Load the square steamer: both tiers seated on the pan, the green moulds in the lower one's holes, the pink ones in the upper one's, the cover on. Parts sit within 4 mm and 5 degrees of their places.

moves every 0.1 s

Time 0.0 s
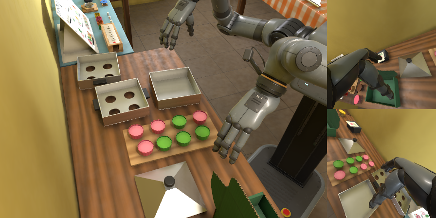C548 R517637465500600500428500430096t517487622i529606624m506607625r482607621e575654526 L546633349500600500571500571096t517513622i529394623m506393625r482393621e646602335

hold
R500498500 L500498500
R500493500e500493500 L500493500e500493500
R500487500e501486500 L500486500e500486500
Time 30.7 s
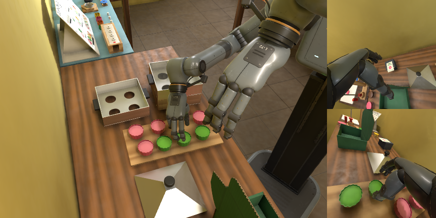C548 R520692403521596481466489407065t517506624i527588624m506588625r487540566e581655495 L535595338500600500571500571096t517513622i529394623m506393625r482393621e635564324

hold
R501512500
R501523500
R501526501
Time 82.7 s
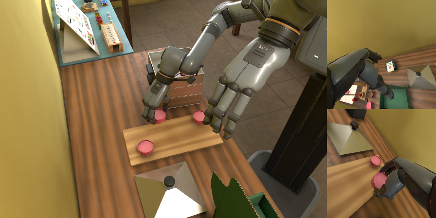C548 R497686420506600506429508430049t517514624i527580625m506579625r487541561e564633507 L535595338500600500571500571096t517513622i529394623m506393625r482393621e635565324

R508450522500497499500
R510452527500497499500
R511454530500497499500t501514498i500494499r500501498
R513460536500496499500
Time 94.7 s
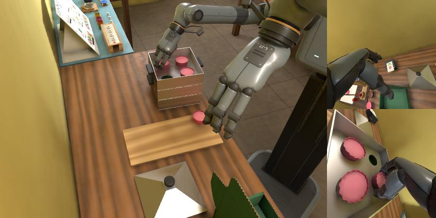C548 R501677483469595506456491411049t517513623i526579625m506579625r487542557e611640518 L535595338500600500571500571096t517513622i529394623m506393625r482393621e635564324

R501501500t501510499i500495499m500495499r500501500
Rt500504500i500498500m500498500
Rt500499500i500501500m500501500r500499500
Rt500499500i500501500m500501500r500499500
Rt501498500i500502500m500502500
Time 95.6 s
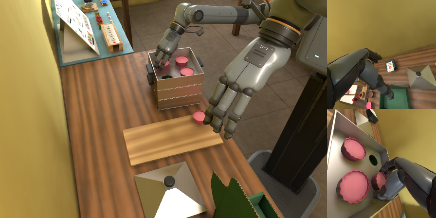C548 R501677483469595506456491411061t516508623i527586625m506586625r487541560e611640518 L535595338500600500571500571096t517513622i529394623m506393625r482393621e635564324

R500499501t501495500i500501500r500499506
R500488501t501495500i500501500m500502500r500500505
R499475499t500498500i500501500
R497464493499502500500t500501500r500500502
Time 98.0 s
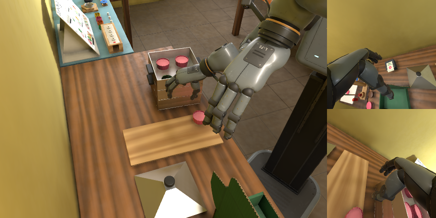C548 R520673428486599510402485510066t517505623i527587625m506588625r487540567e595661491 L535595338500600500571500571096t517513622i529394623m506393625r482393621e635564324

R541532506498511499500
R539532506498510499500
R535532505498509498500
R523529503499506498500
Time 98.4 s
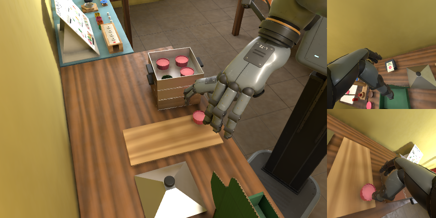C548 R537687430488599508404487525066t517505623i527587625m506588625r487540567e611660496 L535595338500600500571500571096t517513622i529394623m506393625r482393621e635564324

R511524501500503499500
R504514500
hold
hold
hold
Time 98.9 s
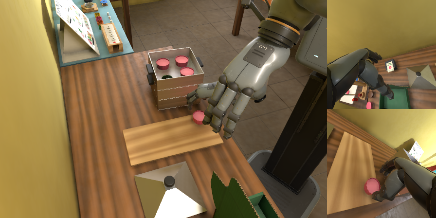C548 R538692430489599509404487526066t517505623i527587625m506588625r487540567e614659496 L535595338500600500571500571096t517513622i529394623m506393625r482393621e635564324

hold
hold
R501511500e499499503
R502522499e500498503
R501525499e501499502
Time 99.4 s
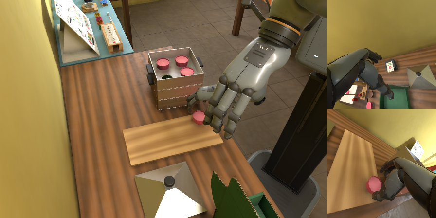C548 R539697430489599509404487526066t517505623i527587625m506588625r487540567e614659497 L535595338500600500571500571096t517513622i529394623m506393625r482393621e635564324

R501522499e502499501
R501513500e501500501
hold
hold
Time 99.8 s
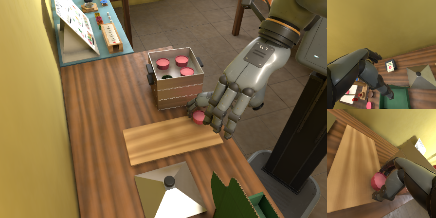C548 R539703430489599509404487526066t517505623i527587625m506588625r487540567e614659497 L535595338500600500571500571096t517513622i529394623m506393625r482393621e635565324

R500500500
Rt500504500i500497500m500497500
Rt500509500i499491500m500492500
R500501500t500502500i500499500m500499500
Rt500506500i500498500m500498499r500500499
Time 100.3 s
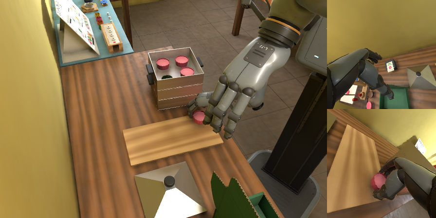C548 R539703430489599509404487526056t517510623i527583625m506584625r487540567e614659497 L535595338500600500571500571096t517513622i529394623m506393625r482393621e635564324

Rt500501500i500498500m500497500r500499500
Rt500505500i500495500m500495500r500499500
Rt500504500i500495500m500495500r500500501
Rt499500500i500501500m500495500
R500498500t500505500i500498500m500498500r500501499
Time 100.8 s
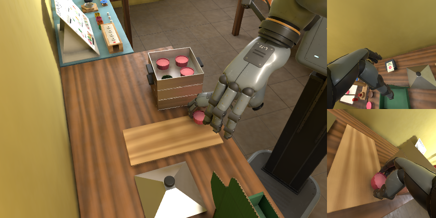C548 R539703430489599509404487526051t517512624i527580625m506580625r487540567e614659497 L535595338500600500571500571096t517513622i529394623m506393625r482393621e635565324

R500486500t500510499i500496499m500497499r500500497
R499473500t501515498i499493499m500495498
R494461497500498500500r500500497
R488454494500496500500t501514499i499493500m500493499r500500497e482505493
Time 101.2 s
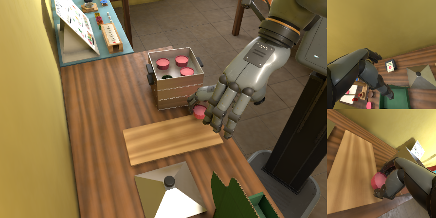C548 R538693429489599508404487525049t517514623i527580624m506579624r487540564e613660496 L535595338500600500571500571096t517513622i529394623m506393625r482393621e635565324

R478454490500493500500r500500497e471508490
R469459486500490500500r500500497e463509485
R464461484500489500500r500500497
R464461483500488501500
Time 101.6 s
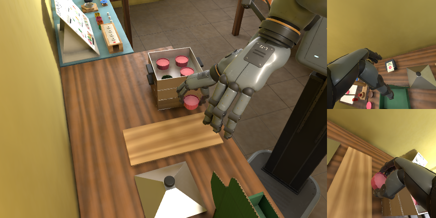C548 R525674424488599507402487512049t517514624i527579625m506579625r487540560e598663490 L535595338500600500571500571096t517513622i529394623m506393625r482393621e635565324

R465461484500488501500r500501497
R465463487500487501500
R468470494500484500500
R472479501500482500500t502514498r500501499
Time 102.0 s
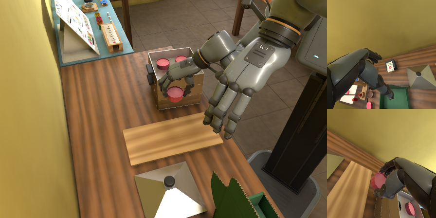C548 R510659418487599504401488491049t517514624i527579625m506579625r487541558e582663482 L535595338500600500571500571096t517513622i529394623m506393625r482393621e635564324

R476487507500482501500e490490514
R480492511500482501500
R483496514499481501500
R484498516499481501500
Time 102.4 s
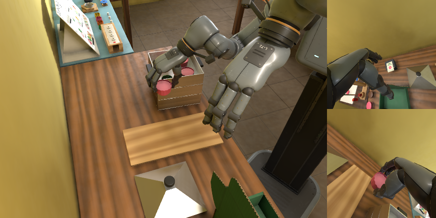C548 R502655421486599501406488467049t517514624i527580625m506579625r487542557e579659488 L535595338500600500571500571096t517513622i529394623m506393625r482393621e635564324

R486499517500482501500
R487500518500482500500
R490500521500481500500
R493500524500481500500
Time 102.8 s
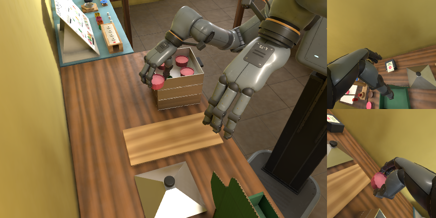C548 R495655430487599496422487439049t517514624i527580625m506579625r487542557e580655495 L535595338500600500571500571096t517513622i529394623m506393625r482393621e635564324

R499500530500482500500
R505500536500482500500
R513500542500482500500
R520500547500483500500
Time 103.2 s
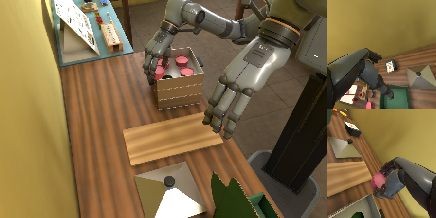C548 R496655442488599493439487422049t517514624i527580625m506579625r487542557e586651504 L535595338500600500571500571096t517513622i529394623m506393625r482393621e635564324

R523502547500485500500
R521505543500486500500
R514513528500491499500
R507520513500496499500
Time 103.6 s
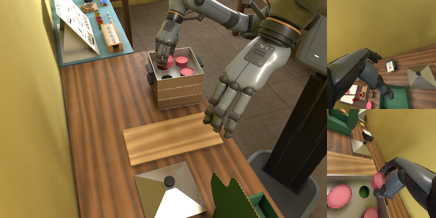C548 R505657462489599490458486410049t517514624i527580625m506579625r487542557e596649509 L535595338500600500571500571096t517513622i529394623m506393625r482393621e635564324

R502515503
R500506500501500499500
R500500500501500499500
hold
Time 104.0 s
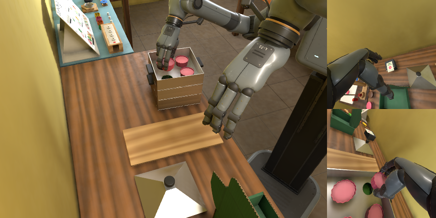C548 R505661463490599490459487410049t517514624i527580625m506579625r487542557e597650508 L535595338500600500571500571096t517513622i529394623m506393625r482393621e635564324

R501501500
R500512499500500499500
R500524498501500498500e503506494
R500528498501500498500
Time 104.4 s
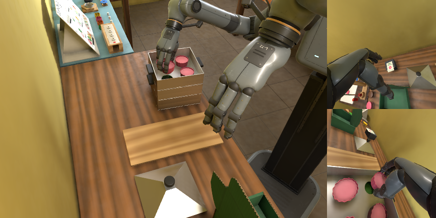C548 R506667463492599491459488410049t517514624i527580625m506579625r487542557e598651507 L535595338500600500571500571096t517513622i529394623m506393625r482393621e635564324

R500526499
R500521500
R501515500
R501508500
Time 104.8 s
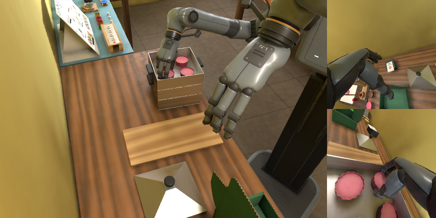C548 R506676463492599491459489410049t517514624i527580625m506579625r487542557e600653506 L535595338500600500571500571096t517513622i529394623m506393625r482393621e635564324

R500502500
hold
hold
R500501500t500507500i500496500m500497500
Rt499500500i500499500m500499500
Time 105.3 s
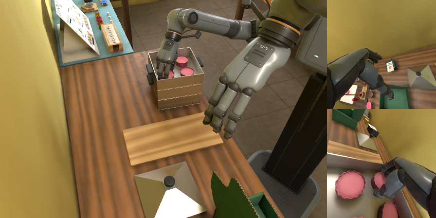C548 R505677463492599491459489410049t518514624i527580625m506579625r487542557e600653505 L535595338500600500571500571096t517513622i529394623m506393625r482393621e635564324

Rt500499500i500501500m500501500
Rt500498500i500502500m500502500
Rt500498500i500502500m500502500
Rt500497500i500503500m500503500
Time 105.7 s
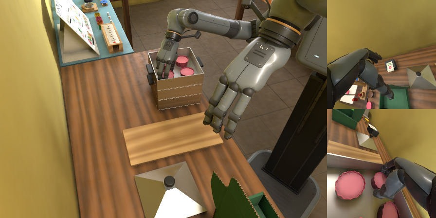C548 R505677463492599491459489410052t517513624i527582625m506582625r487542557e600653505 L535595338500600500571500571096t517513622i529394623m506393625r482393621e635564324

Rt500493500i501506500m500506500r500499504
Rt500492500i500504500m500504500r500499505
Rt500492500i500502500r500499505
R500499501t499502500i500498500m500496500r500499507
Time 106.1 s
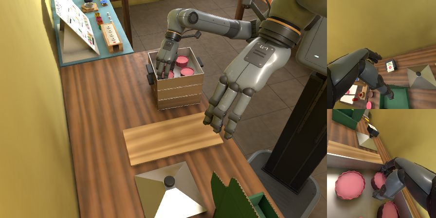C548 R505677463492599491459489410062t517508624i527586625m506586625r487541562e600653505 L535595338500600500571500571096t517513622i529394623m506393625r482393621e635564324

R500488501t499504500i500497500m500495500
R500474499t500505500i500497500m500495500
R500463490t500504500i500496500m500496500
R501460479501499500500t500503500i500496500
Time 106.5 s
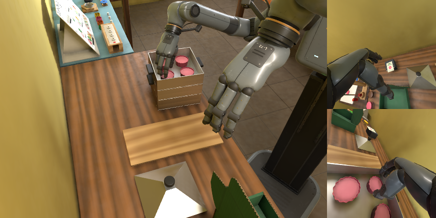C548 R505667461492599491459489410054t517512624i527583625m506581625r487540567e597651507 L535595338500600500571500571096t517513622i529394623m506393625r482393621e635564324

R501473464501497499500t500503500i500496500
R501489451501497499500t500504500i500499500m500497499r500500499
R500497445501497499500t500501500i500498500m500499500r500500499
R500499444501497499500r500501500
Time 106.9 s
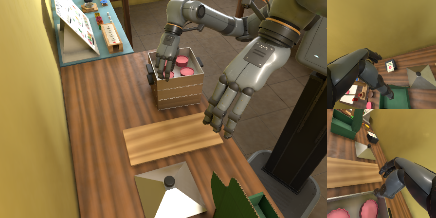C548 R506660442494600493462491408047t517515624i527580625m506578625r487540566e587650505 L535595338500600500571500571096t517513622i529394623m506393625r482393621e635564324

R501500444501497499500m500501500r500500501
R502500445501496499500
R501499445501496500500e470502477
R500499445500497500500
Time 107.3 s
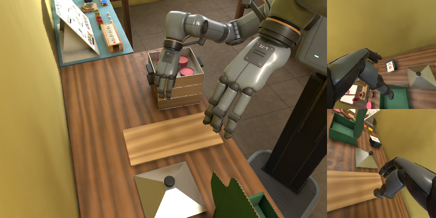C548 R506659418496600495467494406048t517515624i526579625m506579625r487540567e574650497 L535595338500600500571500571096t517513622i529394623m506393625r482393621e635564324

R501500444500497499500
R501500444501497499500
R501501445501497499500
R501504445501497499500
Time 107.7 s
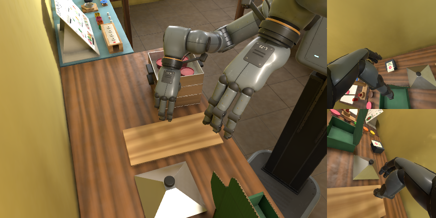C548 R507660394498600497472497404048t517515624i526579625m506579625r487540567e560649484 L535595338500600500571500571096t517513622i529394623m506393625r482393621e635564324

R501508446500497500500
R500513447500496500500
R500519448500496499500
R501523449500497499500
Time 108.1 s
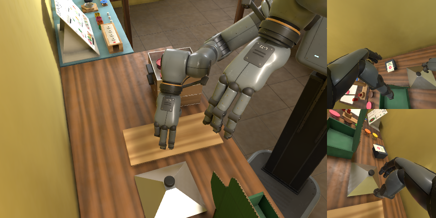C548 R507665371500600499477499403048t517515624i526579625m506579625r487540567e553649467 L535595338500600500571500571096t517513622i529394623m506393625r482393621e635564324

R501526452500498500500
R501527457500498500500
R501526472500498500500
R500523487
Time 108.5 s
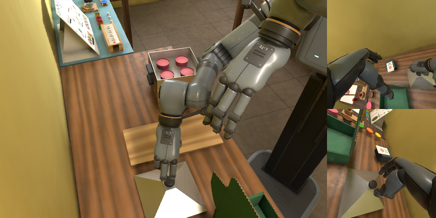C548 R507676353500600500480501402048t517515624i526579625m506579625r487540567e551649453 L535595337500600500571500571096t517513622i529394623m506393625r482393621e635564324

R500515496
hold
R501501500
hold
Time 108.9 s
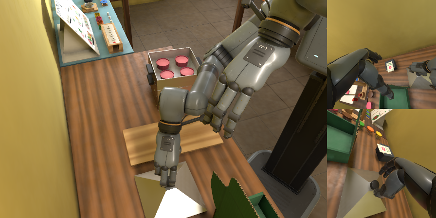C548 R507680352500600500480500402048t517515624i526579625m506579625r487540567e552650453 L535595338500600500571500571096t517513622i529394623m506393625r482393621e635564324

hold
hold
R499511502
R498521502
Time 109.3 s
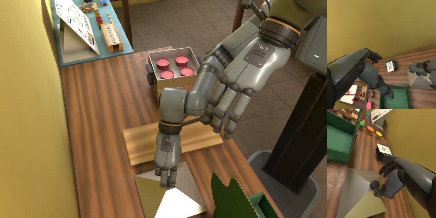C548 R507682352500600500480500402048t517515624i526579625m506579625r487540567e553650453 L535595338500600500571500571096t517513622i529394623m506393625r482393621e635564324

R499524501
R500520500
R500512500
R500504500
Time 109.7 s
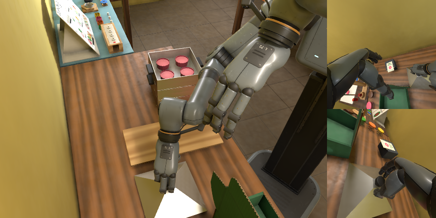C548 R507690352500600500480500402048t517515624i526579625m506579625r487540567e554652453 L535595338500600500571500571096t517513622i529394623m506393625r482393621e635564324

hold
hold
R500500500t500506500i499494500m500494500
R500501500t500511500i499488500m500489500
Rt500512500i499487500m500488500
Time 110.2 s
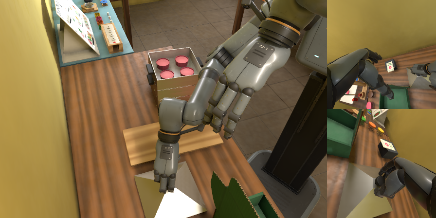C548 R507691352500600500480500402038t517519624i526574625m506574625r487540567e554652453 L535595338500600500571500571096t517513622i529394623m506393625r482393621e635564324

Rt500510500i499493500m500495500
Rt500504500i500500499m500495500
Rt501511497i499492498m500495498r500500498
Rt503522493i499485496m500489496r500500497
R500498501t503525491i499483495m500487494
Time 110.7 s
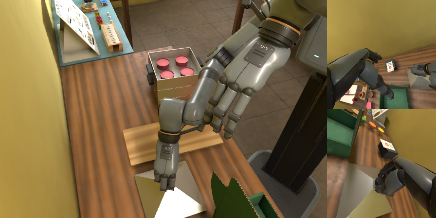C548 R507691352500600500480500402025t517526624i525568625m506568625r487540566e555652453 L535595338500600500571500571096t517513622i529394623m506393625r482393621e635564324

R498488503t502522493i499486496m500489496r500500497
R494475506t502523493i499485496m500488496r500500497
R485464513t503525492i499484496r500500497
R479460520r500500497
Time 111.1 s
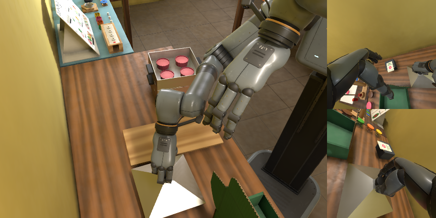C548 R504682355500600500480500402024t516526624i525567625m506567625r487540562e552649455 L535595338500600500571500571096t517513622i529394623m506393625r482393621e635564324

R475458523t503523493i499486496m500489496r500500497
R474458523t503521494i499487496m500490496
R474458523500501500500t503518495i499488497m500492497r500501497e486485504
R475458523t503517495i499489497
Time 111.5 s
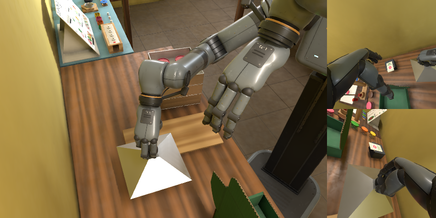C548 R492664366500600499479499402025t516525624i525567625m506567625r487541559e546643458 L535595338500600500571500571096t517513622i529394623m506393625r482393621e635565324

R475458523t503516496i499490497m500493497
R475459525501501500500t502515496r500501499
R477461530
R480464535r500501499
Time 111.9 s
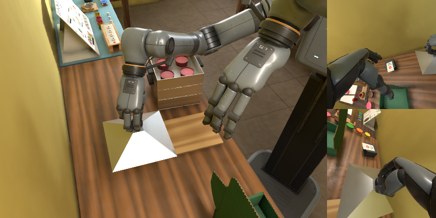C548 R482647377500600500478500402025t517525624i525566625m506566624r487542557e540634460 L535595338500600500571500571096t517513622i529394623m506393625r482393621e635565324

R483471541500501500500t502517496
R487477546
R493485550500501500500t502518495i499490497
R497491552
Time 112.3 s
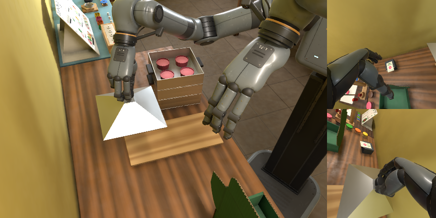C548 R476637396500600499477499403025t516525624i525566625m506566624r486542556e539630470 L535595338500600500571500571096t517513622i529394623m506393625r482393621e635565324

R499496553501501500500
R501498553501502499500t502519495
R504500553
R507501552500501500500
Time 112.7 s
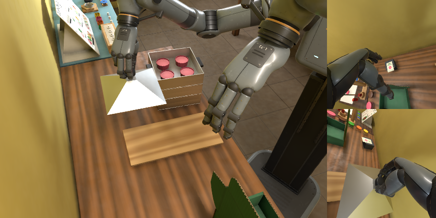C548 R476636419500600500475500403025t516525623i525566625m506567624r486542556e545632483 L535595338500600500571500571096t517513622i529394623m506393625r482393621e635565324

R513502551500501500500
R519503550
R525505547501501499500
R530507543e533512527
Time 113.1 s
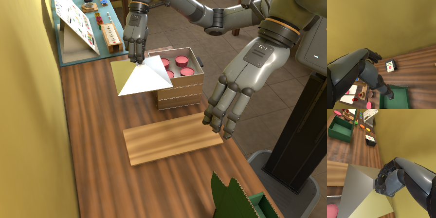C548 R483637441500600499474499403025t516525623i525566625m506567624r486542556e555636495 L535595338500600500571500571096t517513622i529394623m506393625r482393621e635565324

R535508539501501499500e538509530
R539509536501501499500e541510527
R540509534e543506528
R538509531500501499500e542504523
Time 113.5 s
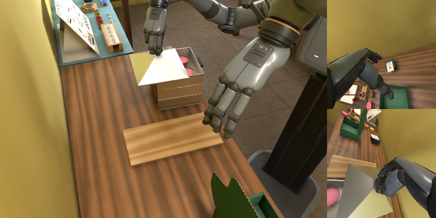C548 R499641457499600500472500404025t516525623i525566625m506567624r486542556e573640508 L535595338500600500571500571096t517513622i529394623m506393625r482393621e635565324

R530507524e534505515
R522505517e525501511
R512503509e514498508
hold
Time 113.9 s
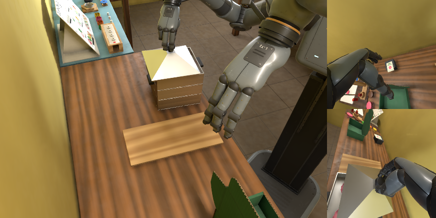C548 R509643466500600500472500404025t516525623i525566625m506567624r486542556e584641513 L535595338500600500571500571096t517513622i529394623m506393625r482393621e635565324

Rt503519495i499489497m500492497
hold
hold
hold
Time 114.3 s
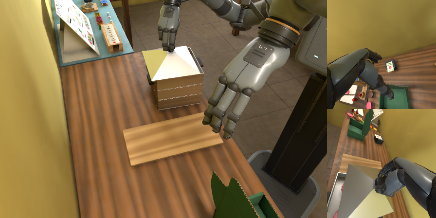C548 R508643466500600500472500404025t516525624i525566625m506567624r486542556e584641513 L535595338500600500571500571096t517513622i529394623m506393625r482393621e635565324

R505499507501501501500
R510499515501501502500
R513499519501500503500
R513500519502500503500e521497508
